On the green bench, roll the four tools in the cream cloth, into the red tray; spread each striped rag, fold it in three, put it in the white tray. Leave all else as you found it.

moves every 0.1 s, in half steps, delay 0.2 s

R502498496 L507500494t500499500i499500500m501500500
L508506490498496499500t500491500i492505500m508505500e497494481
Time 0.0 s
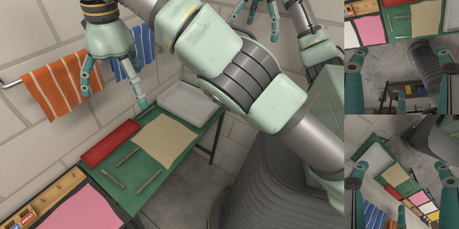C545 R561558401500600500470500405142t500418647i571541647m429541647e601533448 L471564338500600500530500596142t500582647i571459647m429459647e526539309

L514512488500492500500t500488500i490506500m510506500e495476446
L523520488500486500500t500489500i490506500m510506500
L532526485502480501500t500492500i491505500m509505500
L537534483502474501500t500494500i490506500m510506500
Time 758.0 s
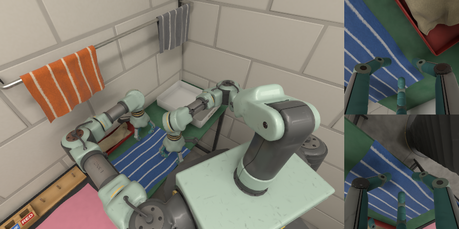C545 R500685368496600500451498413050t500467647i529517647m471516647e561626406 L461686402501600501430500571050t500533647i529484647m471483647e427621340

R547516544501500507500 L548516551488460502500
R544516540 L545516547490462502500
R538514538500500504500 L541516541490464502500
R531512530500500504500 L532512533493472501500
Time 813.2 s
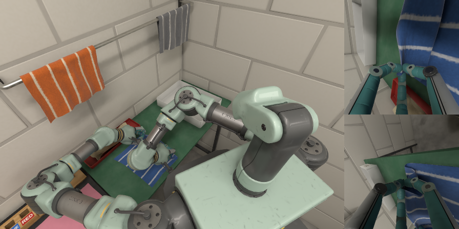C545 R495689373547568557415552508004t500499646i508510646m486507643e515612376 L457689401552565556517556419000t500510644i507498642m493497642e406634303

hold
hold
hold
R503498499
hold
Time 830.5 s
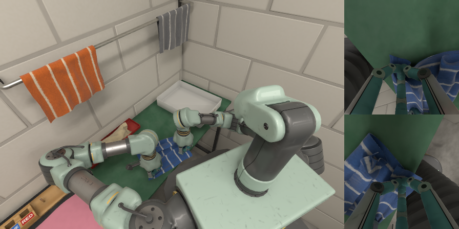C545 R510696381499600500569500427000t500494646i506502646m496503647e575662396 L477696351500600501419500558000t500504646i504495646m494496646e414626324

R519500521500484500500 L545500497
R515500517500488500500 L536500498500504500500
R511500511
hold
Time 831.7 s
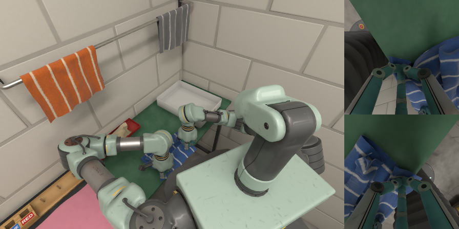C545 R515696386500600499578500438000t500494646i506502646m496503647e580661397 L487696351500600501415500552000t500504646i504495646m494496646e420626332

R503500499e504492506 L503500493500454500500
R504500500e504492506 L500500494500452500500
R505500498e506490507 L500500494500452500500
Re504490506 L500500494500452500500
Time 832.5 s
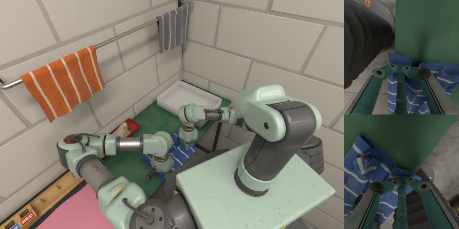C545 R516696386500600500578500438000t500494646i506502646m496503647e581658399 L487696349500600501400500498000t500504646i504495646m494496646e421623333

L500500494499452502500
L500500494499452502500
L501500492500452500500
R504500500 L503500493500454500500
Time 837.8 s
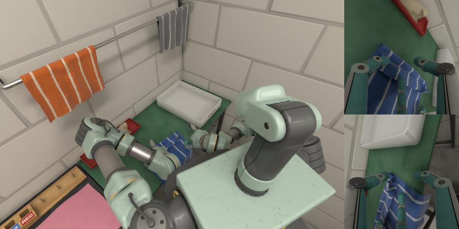C545 R521687396467565569528576442058t500463646i532518647m468519647e595666394 L473687373467564569472424558058t500537646i533482647m468482647e432618345

hold
hold
hold
hold
R500496496 L500496496
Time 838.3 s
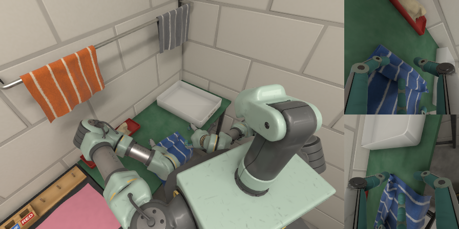C545 R521688396467564569528577442058t500463646i532518647m468519647e596666394 L473687374467564569473423559058t500537646i533482647m468482647e432619345

hold
R498496495
hold
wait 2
B500499501
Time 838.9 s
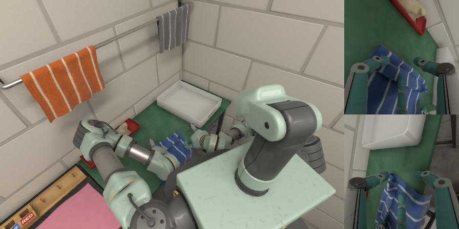C545 R520687396467564569528577442058t500463646i532518647m468519647e595666394 L473687373467564569473423559058t500537646i533482647m468482647e431618344

B496494508
B490485522
B483474538
B478463551
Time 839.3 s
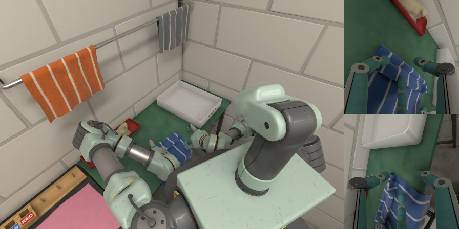C545 R520688395466564568530577443058t500463646i532518647m468519647e595666394 L473688371466565568471424558058t500537646i533482647m468482647e433618341

B473454562
B470449570
B469447574
B469447574
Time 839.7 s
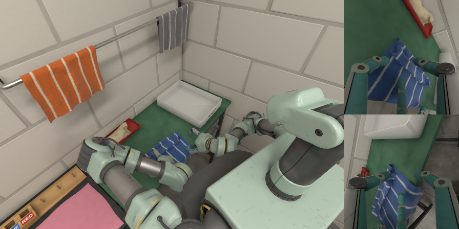C545 R524687387454564562538577449058t500463646i532518647m468519647e598666400 L482687357454564562463423552058t500537646i533482647m468482647e447619320

L498500499 B471450570
B474456562
B479464550
B484473536
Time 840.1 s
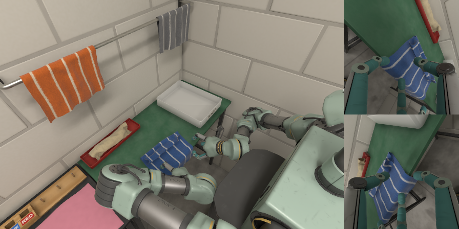C545 R528687380442564551548577457058t500463646i532518647m468519647e597666408 L494687341443564551453423544058t500537646i533482647m468482647e466619298

B491485521
hold
hold
hold
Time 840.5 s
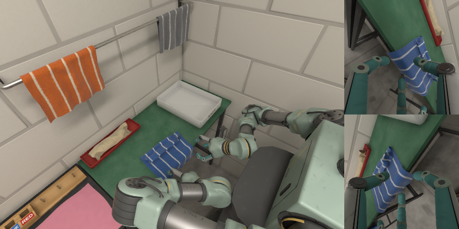C545 R530687378439564547551577461058t500463646i532518647m468519647e597666410 L498687337439564547450423540058t500537646i533482647m468482647e474619292

hold
hold
hold
hold
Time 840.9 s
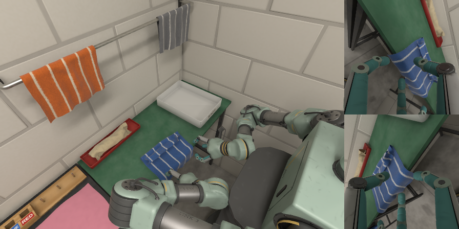C545 R529687378439564547551577461058t500463646i532518647m468519647e597666410 L498687337440564547450424540058t500537646i533482647m468482647e474619292

hold
hold
B497501500
B486506500
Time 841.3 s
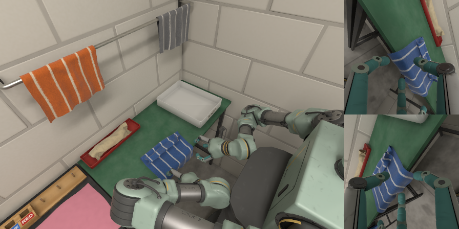C545 R530688378439564547551577461058t500463646i532518647m468519647e597666410 L498687337440564547450424540058t500537646i533482647m468482647e474619292

B473512500
B466515500
R507490483 B470512500
B483507500
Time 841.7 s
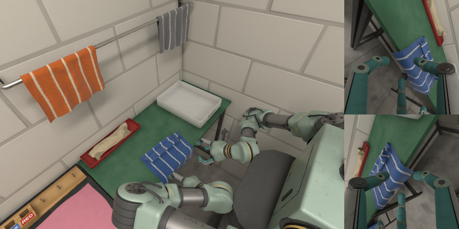C545 R535688370439564547551577461058t500463646i532518647m468519647e602667401 L503687329440564547450424540058t500537646i533482647m468482647e478619284

hold
hold
hold
hold
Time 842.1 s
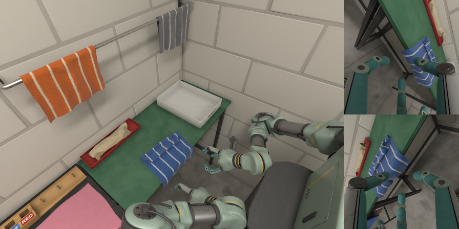C545 R536688366439564547551577461058t500463646i532518647m468519647e604666398 L504688325440565547450424540058t500537646i533482647m468482647e481619279

hold
hold
hold
hold
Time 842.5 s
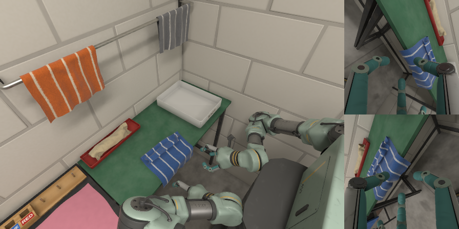C545 R537687365439564547551577461058t500463646i532518647m468519647e604667398 L505687324439564547450423540058t500537646i533482647m468482647e481619280

hold
hold
hold
hold
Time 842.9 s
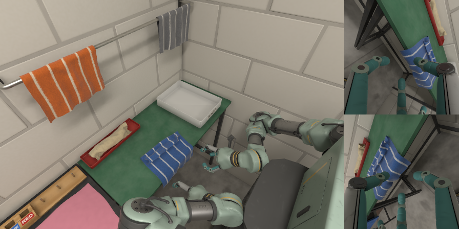C545 R537688366439564547551577461058t500463646i532518647m468519647e604666398 L505687325439564547450424540058t500537646i533482647m468482647e481619280

R497500503503498503500 L498500504503502503500e494510489
R489504511504496506500 L493504512506506507500e493524480
R481510520508492512500 L484508522511508511500e492540468
R476514527510490517500 L477512529513512514500e489546459
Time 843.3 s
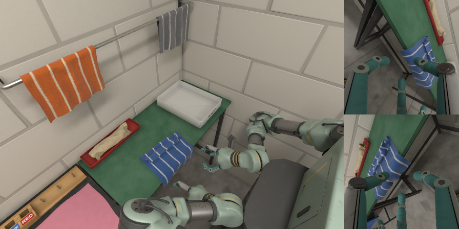C545 R536688366438563547550578462058t500463646i532518647m468519647e605665399 L504688325439563548451422540058t500537646i533482647m468482647e480620278

R472520530513486521500 L475516533517514516500e494550458
R472526531514484523500 L473520532520516519500e495548461
R473528528515482526500 L476520531522518520500e501544468
R478530526515482526500 L478524527521518522500e502544470
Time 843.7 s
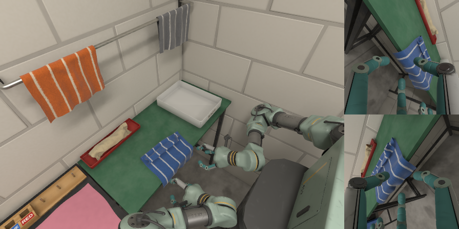C545 R531691371428552546543585471058t500463646i532518647m468519647e607657405 L500690331438553558461415536058t500537646i533482647m468482647e479629272

R483530519515482526500 L484524522521518522500e504546471
R487534514515484526500 L488528512523516523500e506552470
R492536508514488528500 L493528506526512522500e510560467
R496540505514492530500 L495532502526510520500e518570467
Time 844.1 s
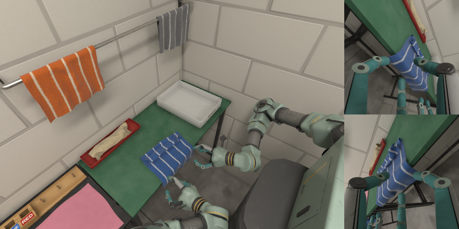C545 R527697375417536543532593483058t500463646i532518647m468519647e610655407 L496695336439537570476407528058t500537646i533482647m468482647e480637266

R497544501514494530500 L497534501526506520500e522574468
R497546501515494532500 L497536501527506522500e527574472
R498544499515494532500 L499536502527506522500e530572476
R500542500515496532500 L500534500526504522500e533570477
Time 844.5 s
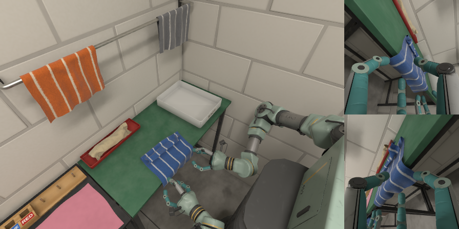C545 R526704376411517541516598493058t500463646i532518647m468519647e612661404 L495700337439517577489402513058t500537646i533482647m468482647e483650261

R500536500514502528500 L500530500524498521500e539572480
R498534499513508525500 L499526502522492520500e544572488
R496530500514516523500 L498522504522486520500e550570499
R496528500514520523500 L498520504520482519500e553566509
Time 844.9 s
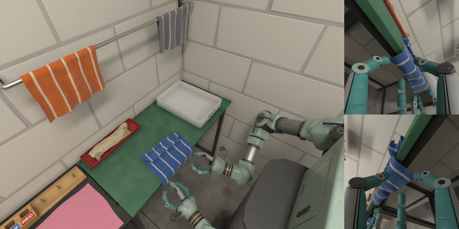C545 R526711377409498542498600501058t500463646i532518647m468519647e612669398 L495706337437498578502400499058t500537646i533482647m468482647e490663257

R496524500514522523500 L498518504518478519500
R496524500514522523500 L498518504518478519500
R496520500512520523500 L499514502517478516500
R496516500511518520500 L499510502515482515500
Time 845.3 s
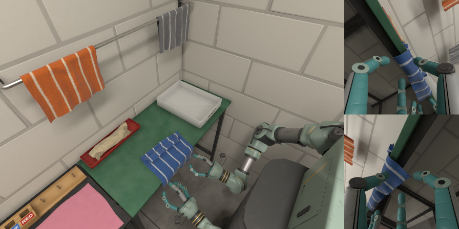C545 R525715377416482551485598511058t500463646i532518647m468519647e610680386 L494709338430482569514402488058t500537646i533482647m468482647e499674258

R497510501509514515500 L499506502512484512500
R498508499506512511500 L499504502511488511500
R500504500
hold
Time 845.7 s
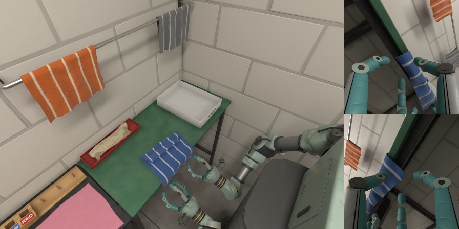C545 R524718378424470558477596518058t500463646i532518647m468519647e608687377 L493710338425471560523404482058t500537646i533482647m468482647e507681260

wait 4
L500498500
hold
hold
L500496500
hold
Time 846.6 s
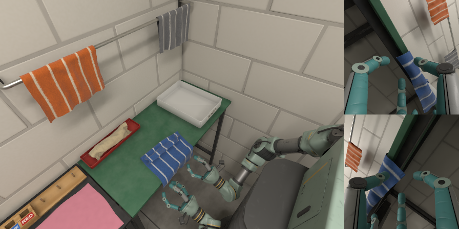C545 R524718378425469559476595519058t500463646i532518647m468519647e608687375 L493710339425469559524405481058t500537646i533482647m468482647e508682261

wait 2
R497496501503500503500 L497498501502500501500
R492498503504500506500 L495498502503500503500
R485498505507500509500 L490498504506500507500
R482498506509500510500 L487498505507500509500
R481496505510500513500 L487496505509500510500
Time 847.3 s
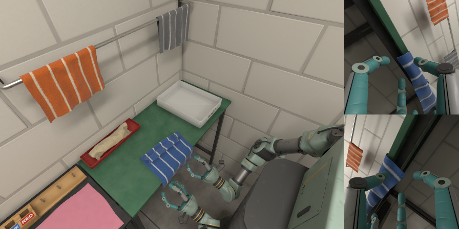C545 R523718378426467558474594520058t500463646i532518647m468519647e607688373 L493710339425468558525405480058t500537646i533482647m468482647e509682262

R482496506512502514500i499500500 L489496506510500513500
R487494505512502514500t500503500i495497499m505497499 L491494505510500513500
R492492503510500513500t500501500i499500500m501499500 L494492504510500513500i499500500
R497480501t500503500i496497499m504497499 L495488502507500509500t500497500i495503499m505503499
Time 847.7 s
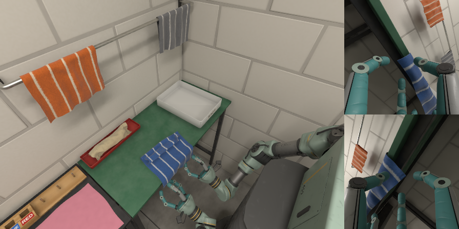C545 R520718379429458556467591526058t500463646i531518647m468519647e602690368 L490710340428460556532408475058t500537646i533482647m468482647e511683264

R500468500503500503500t500499500i502501500m498501500 L497482501506500507500t500499500i499500500m501500500
R502460501 L500476500t500497500i495503499m505503499
R503464499 L500476500t500501500i501499500m499499500
R501476498 L501482498
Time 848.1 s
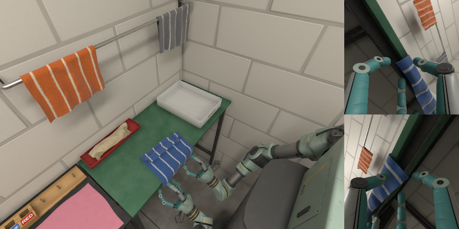C545 R519714380431453555463588529053t500465646i529517646m470517646e602689369 L489708341430454554537411471054t500535646i530483646m470483646e512684265

L501488498
R501494498
hold
hold
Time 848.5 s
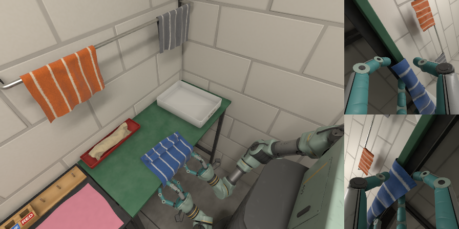C545 R519711380431453555463588529056t500464646i531518646m469518646e603688371 L489705341430453554537412471055t500536646i530483646m470482646e510683264

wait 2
Rt500503500i497498500m503498500 Lt500497500i497502500m503502500
R503498497t500504500i496498500m504498500 L503496497t500496500i496502500
hold
Rt500504500i496498500m504498500 L506496496t500496500i496502500m503502500
R503496497t500504500i496498500m503498500 L506494496t500496500i496502500m503502500
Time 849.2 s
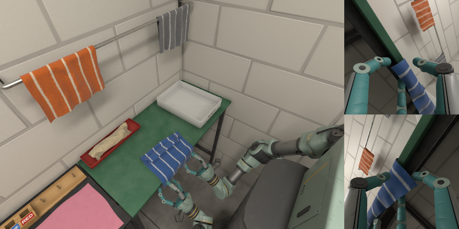C545 R519711379431453555463588529049t500467646i528516646m472516646e603688371 L489705340430453554537412471049t500533646i528484646m472484646e510683264

R505496498t500504500i496498500m503498500 Lt500496500
R506496496t500504500i496498500m503498500 L504494495t500496500i496502500m503502500
Rt500504500i496498500m503498500 L503494497t500496500i496502500m503502500
R504498495t500504500i496498500m503498500 L504494495t500496501m503502501
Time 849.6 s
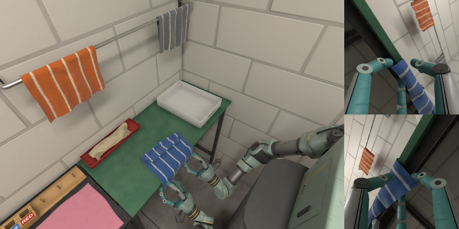C545 R520711379431453555463588529041t500471646i524514646m475515646e603688372 L490705340430453554537412471041t500529646i524486646m475485646e510683263

Rt500504500i496498500m503498500 L505494498t500496500i496502500m503502500
R503498497t500504500i496498500m503498500 L506494496t500496500i497502500m503502500
R503498497t500504500i496497500m503498500 Lt500495500i497502500m504502500
R506498496t500504500i496497500m503498500 L504496495t500495500i496502500m504502500
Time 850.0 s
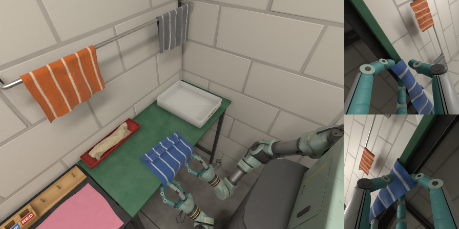C545 R520711379431453555463588529031t500477646i519512646m479512646e604688371 L491704339430453554537412471031t500523646i520488646m478488646e510682263

Rt500504500i496497500m503498500 L503494497t500495500i496502500m504502500
R505496498t500504500i496498500m504498500 L503494497t500495500i496502500m504502500
R503496497t500504500i496498500 L505494498t500495500i496502500m504502500
R503496497t500504500i496498500m504498500 L506494496t500495500i496502500m504502500
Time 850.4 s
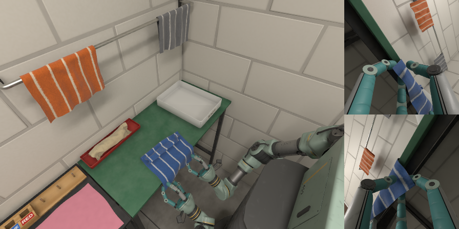C545 R521711378431453555463588529023t500481646i515509646m481510646e604688371 L491704339430453554537412471022t500518646i516490646m482490646e509682262

R503498497t500504500i496498500m504498500 Lt500495500i496503500m504502500
R503498497t500504500i496497500 Lt500495500i496503500m504502500
Rt500504500i496497500m504498500 Lt500495500i496503500m504502500
Rt500504500i496497500m504498500 Lt500495500i496502500m504503500
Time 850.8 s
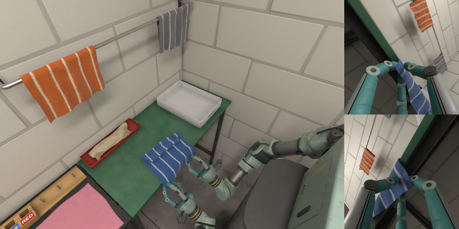C545 R521711378431453555463588529013t500486646i511507647m486508646e604688371 L492703339430453554537412471012t500512647i512493646m486492647e509682262

Rt500504500i495498500 Lt500495500i496502500m504503500
Rt500504500i495498500m504498500 Lt500495500i496503500m504503500
Rt500504500i495497499m504498500 Lt500494500i495504500m505503500
Rt500505500i494496499m504498500 Lt500498499i494505499m506504499
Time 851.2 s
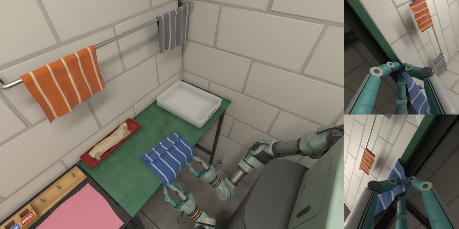C545 R521711378431453555463588529005t500490647i507504647m489506646e604688371 L492703339430453554537412471004t500508647i509494647m490494647e509682262

Rt500506500i494496499m504497500 Li493505498m507504499
Rt500505499i497497498m505497499 Li496503497m508505498
Rt500502498m506496499 Lm508505498
Rm507496499 Lt500488494i486509491m512508492
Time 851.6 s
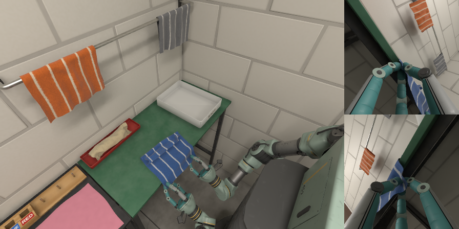C545 R521711378431453555463588529002t500491649i506505649m492505648e604688371 L492703339430453554537412471002t500509649i508495649m493495649e509682262

Lt500476486i471517479m526516478
Rt500509496i490493494m509494494 Lt500466475i461523462m537522461
Rt500521488i476485482m523486481 Lt500465473i460524458m538523458
Rt500531479i465479466m534480465 Lt500465474m538523459
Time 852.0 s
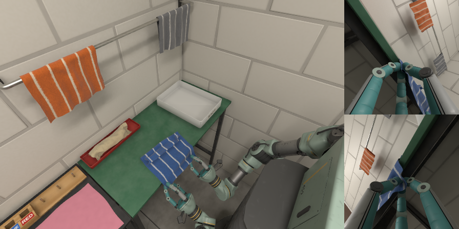C545 R521711378431453555463588529000t500491647i505504648m495504647e604688371 L492703339430453554537412471000t500508648i506496648m495495648e509682262

Rt500534475i462477459m537478459 Lt500466474i460524459
Rm537478460
Rm536478461
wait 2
R503494499 L501496498
R503488499496500498500 L501492498497502497500
R504480500494498493500 L501486498494502493500e477482499
R504468500490498487500 L502480496490500487500
R504458500487500484500e508466558 L501474498485500483500
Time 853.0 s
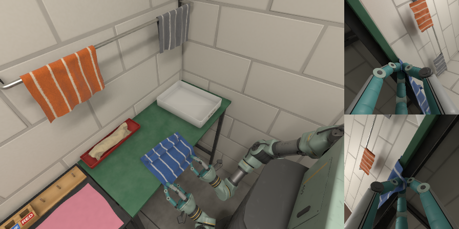C545 R521710378430455555464589528000t500492647i505504648m495504647e605688373 L492703339430455555535411472000t500508648i506496648m495495648e508681261

R504450500484500480500 L501470498483500480500
R504446500483500478500 L499468497483500480500
R505448498483498478500 L502470496483500478500
R505452498484498480500 L502472496484500480500
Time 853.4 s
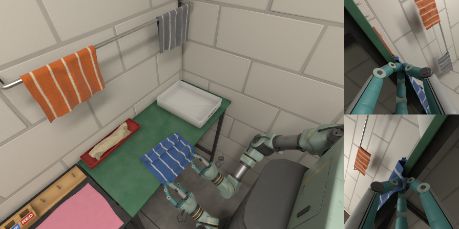C545 R522704378426466558473594521000t500492647i505505648m495504647e607681384 L491699339426467559526406479000t500508648i506496648m495495648e501676259

R505462498489500485500 L501476498487500484500
R503470499491500490500 L501482498491500490500
L501488498
hold
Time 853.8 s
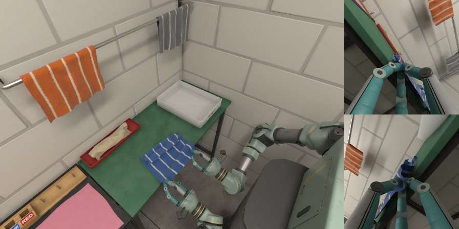C545 R522697378423480560484598512000t500492647i505505648m495504647e609677390 L491696338423481561515402488000t500508648i506496648m495495648e496671257

hold
R503498499500500500500
R503496499 L501496498
R499490502499500497500 L497490501499500497500
R495482507497500497500 L492482503497500497500
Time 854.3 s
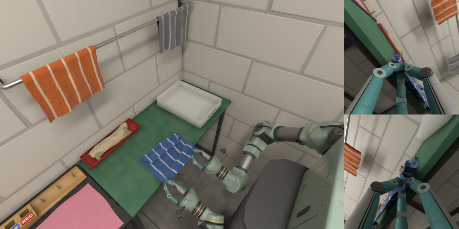C545 R522695378422482560486598511000t500492647i505505648m495504647e609676391 L491695338423482561514402489000t500508648i506496648m495495648e496671257

R489466511494500493500 L485468509495500491500
R483454515491502490500 L479456513491498490500e468458508
R477440519489502485500 L475440518488498486500
R474432521488500482500e480450537 L473432519487500484500
